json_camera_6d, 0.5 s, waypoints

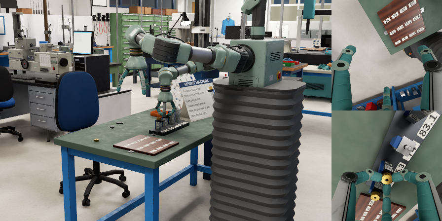R -3 35 2209, -1 98 21, 80 14 -59, 17, tips 0 -18 132, 16 10 132, -11 6 130. L -131 -96 1723, -1 98 22, 54 -18 82, 142, tips 0 82 147, 71 -41 147, -71 -41 147. Base. Camera 582, 1 -98 -22
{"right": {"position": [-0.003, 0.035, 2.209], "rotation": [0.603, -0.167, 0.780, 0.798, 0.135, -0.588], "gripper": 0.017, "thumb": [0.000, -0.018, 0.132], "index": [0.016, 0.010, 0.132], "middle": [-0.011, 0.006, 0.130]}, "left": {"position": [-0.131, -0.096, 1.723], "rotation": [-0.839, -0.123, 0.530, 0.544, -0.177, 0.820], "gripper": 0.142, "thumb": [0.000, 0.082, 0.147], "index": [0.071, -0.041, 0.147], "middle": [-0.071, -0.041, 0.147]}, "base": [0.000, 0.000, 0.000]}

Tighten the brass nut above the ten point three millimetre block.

{"right": {"position": [-0.007, 0.033, 2.214], "rotation": [0.939, 0.081, -0.334, -0.343, 0.204, -0.917], "gripper": 0.003, "thumb": [0.000, -0.008, 0.125], "index": [0.001, -0.002, 0.120], "middle": [-0.001, 0.002, 0.123]}, "left": {"position": [-0.131, -0.096, 1.723], "rotation": [-0.839, -0.122, 0.530, 0.544, -0.176, 0.820], "gripper": 0.142, "thumb": [0.000, 0.082, 0.147], "index": [0.071, -0.041, 0.147], "middle": [-0.071, -0.041, 0.147]}, "base": [0.000, 0.000, 0.000]}
